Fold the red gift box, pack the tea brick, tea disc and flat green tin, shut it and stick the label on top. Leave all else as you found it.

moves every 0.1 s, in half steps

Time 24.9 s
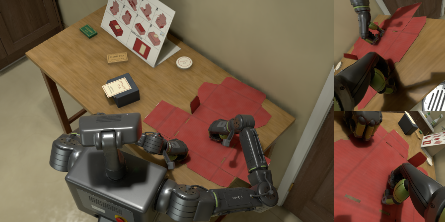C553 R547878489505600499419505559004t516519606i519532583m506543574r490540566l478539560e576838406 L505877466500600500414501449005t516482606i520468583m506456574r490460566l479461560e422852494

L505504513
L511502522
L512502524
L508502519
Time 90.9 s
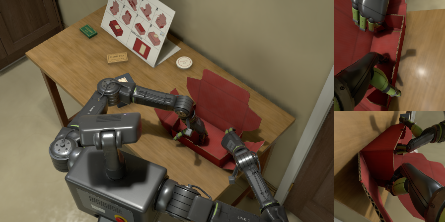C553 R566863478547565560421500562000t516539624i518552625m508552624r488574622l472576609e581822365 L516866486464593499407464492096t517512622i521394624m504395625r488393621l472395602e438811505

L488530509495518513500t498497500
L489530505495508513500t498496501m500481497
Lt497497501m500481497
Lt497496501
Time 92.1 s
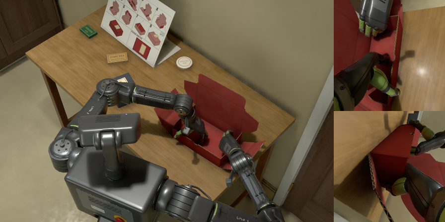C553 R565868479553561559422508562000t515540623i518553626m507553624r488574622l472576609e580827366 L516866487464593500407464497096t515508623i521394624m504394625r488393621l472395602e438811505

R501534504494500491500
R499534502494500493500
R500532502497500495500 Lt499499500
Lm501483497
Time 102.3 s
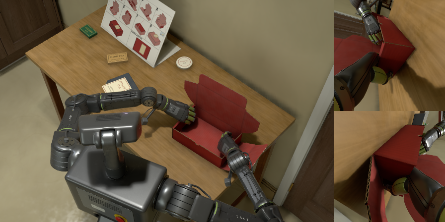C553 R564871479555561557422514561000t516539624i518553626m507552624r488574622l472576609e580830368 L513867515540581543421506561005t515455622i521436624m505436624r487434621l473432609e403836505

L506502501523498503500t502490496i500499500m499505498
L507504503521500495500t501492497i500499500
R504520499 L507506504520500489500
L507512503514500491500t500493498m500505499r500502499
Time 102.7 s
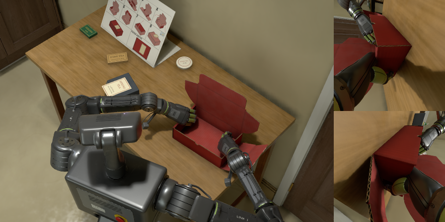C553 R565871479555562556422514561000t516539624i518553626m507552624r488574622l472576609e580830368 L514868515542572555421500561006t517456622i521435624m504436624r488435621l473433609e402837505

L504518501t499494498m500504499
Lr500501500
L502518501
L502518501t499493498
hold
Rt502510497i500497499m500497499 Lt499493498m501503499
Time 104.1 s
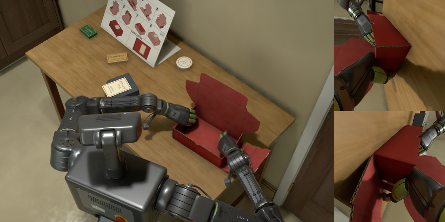C553 R565871479555561556422514561056t515506624i520578626m507576626r488595622l472596606e580830368 L515868515543572555421501561007t515458623i521435624m504437624r488436621l473433609e402838505

R504470499t501485497m499507499r500496500l500497502
R502442501503500497500t501496499m499505500r500492500l500493503
R500426502t500510502m498503500r500491500l500491502 Li500501500
R500422500t499515502m498501500r500491500l500495501
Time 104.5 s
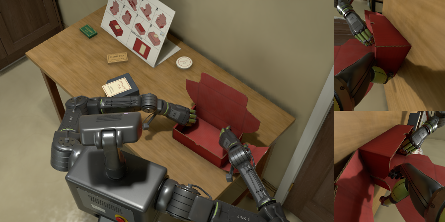C553 R565861479556560557423514562067t516500622i521581625m506582625r488588622l472589609e581825367 L515868515543572555421501561007t515458623i521435624m504437624r488436621l473433609e402838505

R507418488498498509500t499512502
R514416472494498518500t500506501r500497500l500498500
R521416458491498525500
R526416451488498529500
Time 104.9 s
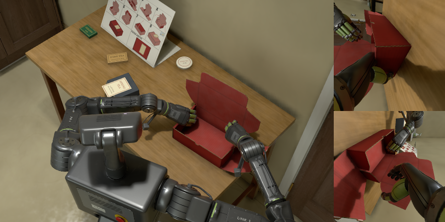C553 R568840471546570554420506560055t515511624i521581625m504582625r488582622l472585609e581811361 L515868515543572555421501561007t515458623i521435624m504437624r488436621l473433609e402838505

R533426449487498532500l500499500
R544442449487496534500
R562468449487498534500
R578496447487498534500 Lt500492497
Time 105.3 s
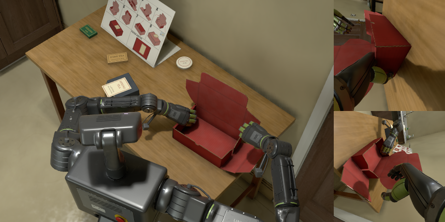C553 R578831459526584548420491559055t515512625i521581625m504582625r488582622l472584609e577796352 L515868515543572555421501561007t515458623i521435624m504437624r488436621l473433609e402838505

R586512447489498531500
R588518447489498531500
R588520447489498531500
R583522450488498527500
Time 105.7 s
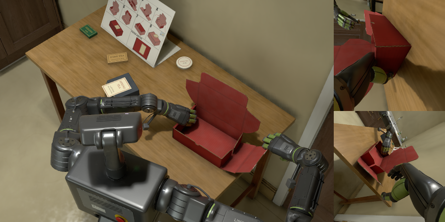C553 R596834447504590542422476558055t515512625i521581625m504582625r488582622l472584609e577797351 L515868515543572555421501561007t515458623i521435624m504437624r488436621l473433609e402838505

R550516470490498517500
R517508492
hold
hold
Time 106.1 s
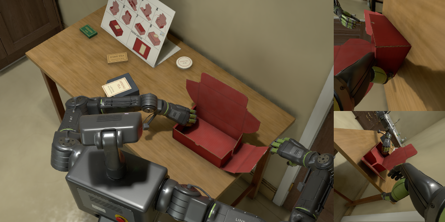C553 R600836444499592540423474558055t515512625i521581625m504582625r488582622l472584609e579801354 L515868515543572555421501561007t515458623i521435624m504437624r488436621l473433609e402838505

hold
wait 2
R499502502
Lt501492497
hold
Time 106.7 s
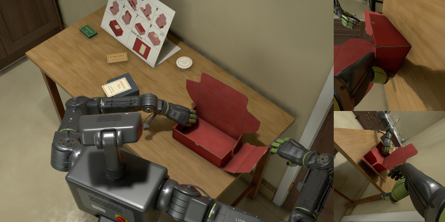C553 R600836444499592539423474559055t515512625i521581625m504582625r488582622l472584609e579801354 L515868515543572555421501561007t515458623i521435624m504437624r488436621l473433609e402838505

hold
R498528492500504500500
R498558484500506500500
R497572488
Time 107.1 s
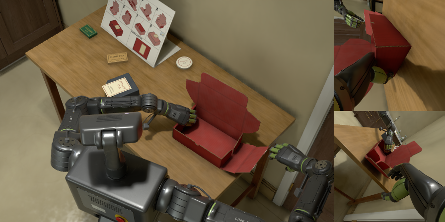C553 R600845442501592539425475561055t515512625i521581625m504582625r488582622l472584609e578798352 L515868515543572555421501561007t515458623i521435624m504437624r488436621l473433609e402838505

R496574499
R495574505
R494568508
R479538517
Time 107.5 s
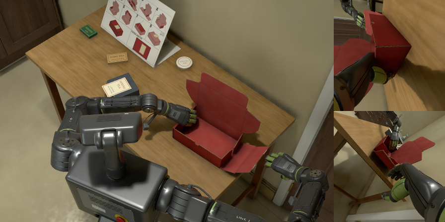C553 R599860443500592539425474561055t515512625i521581625m504582625r488582622l472584609e579801354 L515868515543572555421501561007t515458623i521435624m504437624r488436621l473433609e402838505

R466504529
R458480532 Lr500501499
R458470532
R461464534504502499500
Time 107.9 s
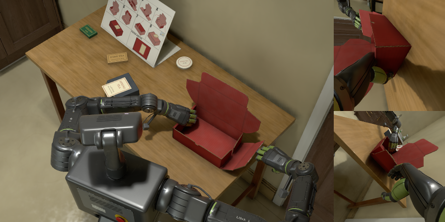C553 R590856449501592539425475561055t515512625i521581625m504582625r488582622l472584609e579801354 L515868515543572555421501561007t515458623i521435624m504437624r488436620l473433609e402838505

R463462533505502497500 Lm500503499
R464460533507502494500 Lr499500500
R465464535509504494500
R464468539514504491500
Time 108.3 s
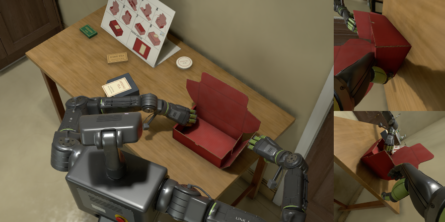C553 R583848457506589545425474561055t515512625i521581625m504582625r488582622l472584609e578800353 L515868515543572555421501561007t515458623i521435624m504437624r487436620l473433609e402838505

R462474540517506486500
R460482542519508485500 Lr501501500
R461490544521506485500
R459496546521506483500
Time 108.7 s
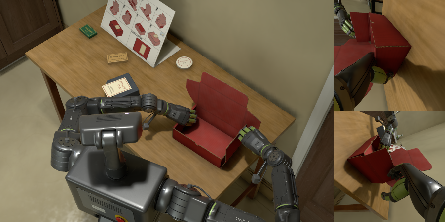C553 R576845465517582555425474561055t515512625i521581625m504582625r488582622l472584609e578800353 L515868515543572555421501561007t515458623i521435624m504437624r488436621l473433609e402838505

R459502544519506483500
R459508542517506486500m499501500
R462512540516506488500
R463522535513504493500i500501500
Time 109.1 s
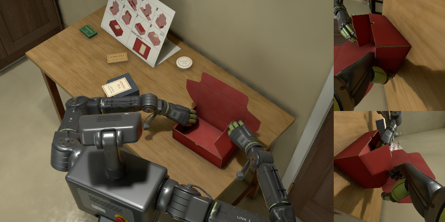C553 R567846476529570565425474561054t515512625i521579625m503582625r488582622l472584609e580806357 L515868515543572555421500561007t515458623i521435624m504437624r488436621l473433609e402838505

R466534530507500496500i500503500
R473542518496500491500
R483542506485500481500i501505501m501500500
R492528500488500482500i501504501
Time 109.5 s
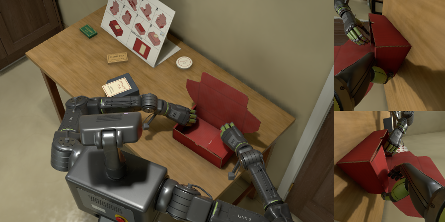C553 R562855479535570562423484562056t515512625i520582625m504582625r488582622l472584609e582814363 L515868515543572555421501561007t515458623i521435624m504437624r488436621l473433609e402838505

Ri502503501
hold
hold
R500510502495500495500t500502500i501502499m500498500r500498500l500498500
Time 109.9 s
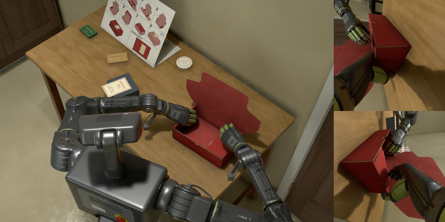C553 R563856478537570561423486562057t515512625i521585626m504582625r488582622l472584609e582815363 L515868515543572555421501561007t515458623i521435624m504437624r488436621l473433609e402838505

R502520501491500490500t500505500i500498499m500495500r500495500l500495500
R502522501491500488500
R500520502491500490500t500504500i500495500m500495500r500495500l500495500
R500520502492500492500t500504500i500494500m500495500r500495500l500495500
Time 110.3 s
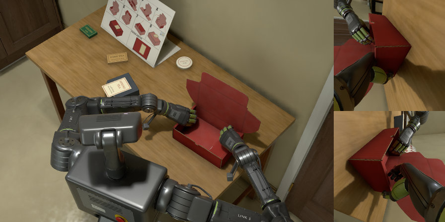C553 R563860478542571557422496563048t515517625i521582625m504576625r488576622l472578609e582818365 L515868515543572555421501561007t515458623i521435624m504437624r488436621l473433609e402838505

R502522501492500492500t500504500i500499500r500495500l500495500 Lm500504499
R502520500491500498500t500504500m500496500r500495500l500495500
R501520498491500504500t500504500m500496500r500495500l500495500
R501518496489502507500t500504499m500496500r500495500l500495500
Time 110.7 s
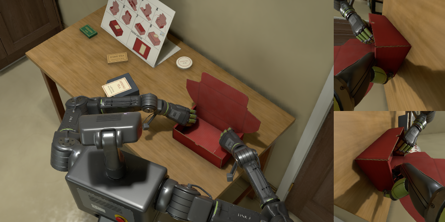C553 R563864478542574553422500563041t515521625i521582625m504573625r488570622l472572609e582821367 L515868515543572555421501561007t515458623i521435624m504437624r488436621l473433609e402838505

R501518496486502509500t500505500m500501500r500495500l500495500
R501516496486500511500m500501500r500495500l500495500
R503514495486500509500t500503500r500495500l500495500
R501512496488500509500t499504500r500499500l500495500
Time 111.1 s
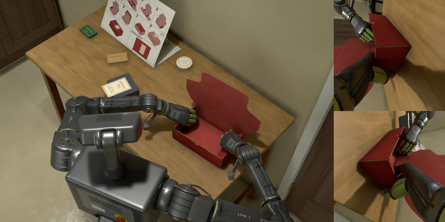C553 R563867477537581546422500563038t516525624i521582625m504575625r488566622l472566609e582822369 L515868515543572555421501561007t515458623i521435624m504437624r488436621l473433609e402838505

R501512494490500509500t499504500l500495500
R503510495t500504500l500495500
R503506497t500504500l500494500
R503504497t500504500l501494500
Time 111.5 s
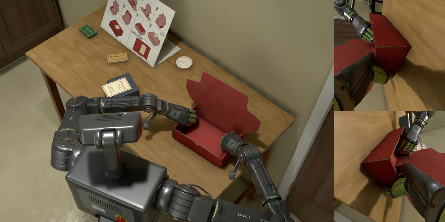C553 R563869475534584543422500563032t515531624i521582625m504574625r487567622l472559610e582822369 L515868515543572555421501561007t515458623i521435624m504437624r488436621l473433609e402838505

R506502499500500502500l501498500
R506498499503500505500t500499500r500501499l501503500
R505498497506502507500t502515495i500491500m500495499r500505499l501515499
R503496497508502508500t504531486i500482498m500491497
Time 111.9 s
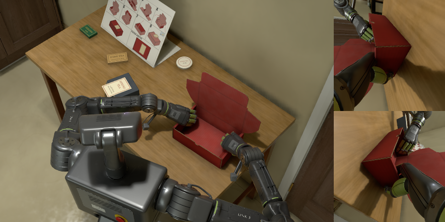C553 R564869475531584545422495563025t515535623i521578625m504574625r487571622l472568610e582821368 L515868515543572555421501561007t515458623i521435624m504437624r488436621l473433609e402838505

R504494499509500510500t506540477i500476495m500486495
R500492502509500510500t505535480m501487496r500496499
R499494502506500509500t505535480i499481495m501484495r500495499l500497500
Rt505533481l500497500 Lr499500500
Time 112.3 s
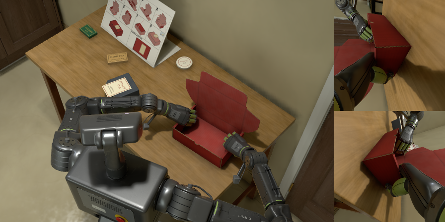C553 R565868474526583549423487562013t515541621i521570624m504569624r487570621l473572609e582819365 L515868515543572555421500561007t515458623i521435624m504437624r488436621l473433609e402838505

R495496503502500501500r501495499
Ri500488497m500489496r501495499
Rt506531482i500490498m500489497l500498500
hold
Rt506531482i500491497l500498500
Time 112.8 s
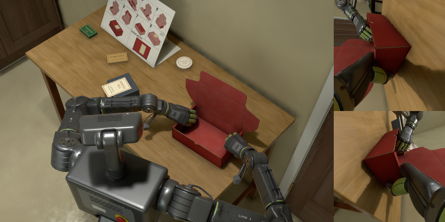C553 R565868474526583549423487562004t515545621i521563623m504564624r488567620l473570609e582818365 L515868516543572555421500561007t515459623i521435624m504438624r487436621l473433609e402838505

Rm500489496r500496499l500498500
hold
Rl500498500
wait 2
R492498508502502491500t506528484i499493498m500490496
R494500508502502483500t505522489i499497499m500493497r500497500
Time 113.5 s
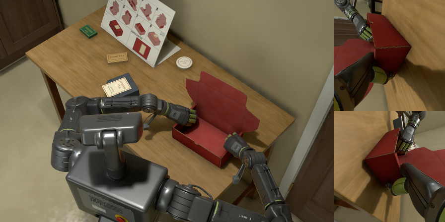C553 R565869474530582549423491563004t515545621i521563623m504564624r488566620l473569609e582819365 L515868516542572555421500561007t515459623i521435624m504438624r487436621l473433609e402838505

R496500507501500479500t504516493i499500500m500494498r500498500
R496502509501500479500t503512495i500502500m501495498r500499500l500499500
R498502511510502479500t502510496i501502500m501496498r500498500
R500504510518502481500t501508497i501502501m500496499r500499500 Lm500502499
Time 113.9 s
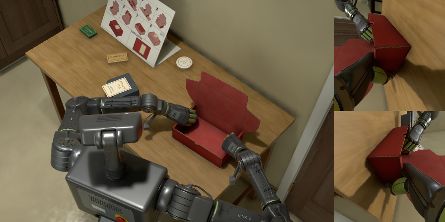C553 R566869475541576550422500563006t517544622i520566623m505564624r488566621l473568609e582820366 L515868516542572556420500560007t515459623i521435624m504438624r487436621l473433609e402838505

R498510509514500489500t499507497i500501500m500498499
R497520507t498506498r500499500
R499522504t497507498
Rt499510496i500501500m500499500
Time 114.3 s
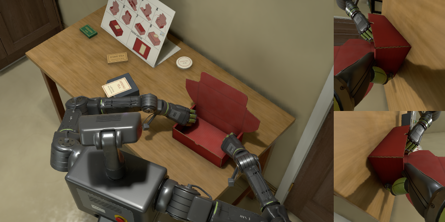C553 R565870476543573553423500563008t516542623i520567624m504563624r488564621l473568609e581820365 L515868516542572556420500560007t515459623i521435624m504438624r487436621l473433609e402838505

Lt502490497
hold
hold
R501516504t500507498 L505514503501504498500t501492497
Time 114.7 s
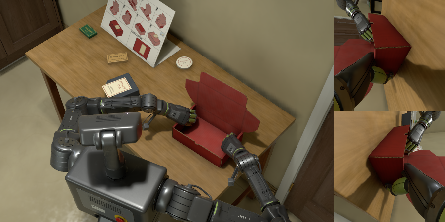C553 R565870476543573553423500563008t516542623i521567624m504564624r488564621l473568609e581820365 L515868516542572556420500561008t515459624i521435624m504438624r487436621l473433609e402838505

R503514503t500502499 L508512506501506498500t500498499m500501500
Rt500499500i500501500m500501500r500501500l500501500 L508514506t500501500i500499500m500499500r500499500l500499500
R503518503i500498500r500499500l500499500 L505516505t500502500i500498500m500496500r500498500l500498500
R501522504i500495500 L503522503i500501500m500497500r500501500l500501500
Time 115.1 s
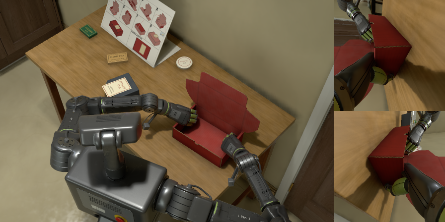C553 R565870476543573554422499563011t516540623i521567624m504564624r488564621l473567609e581821365 L516869516544571554422501562013t515464624i521434624m504436624r487435621l473432609e403838505

R501528504i500492500m500498500r500499500l500499500 L503526503502502500500i500505500m500501500r500501500l500501500
R503532503 L503530503t500498499i500506500m500502500
R503534503t501504499 L503532503
R503536503 L503534503t501496499
